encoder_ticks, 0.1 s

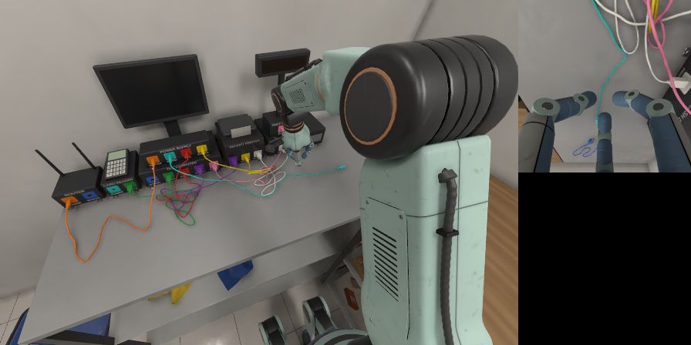R joints 7 18 92 -17 56 28, 494 -132 120, 2 -28 -96, 89 -42 14, 23, tips 0 -20 146, 17 10 147, -17 10 146. Torso joints 153. Base. Head -21 47. Camera 57 182 603, 64 -24 -73, -35 -94 0
2133,2250,3098,1853,2691,2371,23,0,-20,146,17,10,147,-17,10,146,153,0,0,2048,1813,2583

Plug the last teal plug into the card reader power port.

2218,2272,3069,1902,2684,2413,24,0,-19,146,17,10,146,-17,10,147,153,0,0,2048,1814,2583
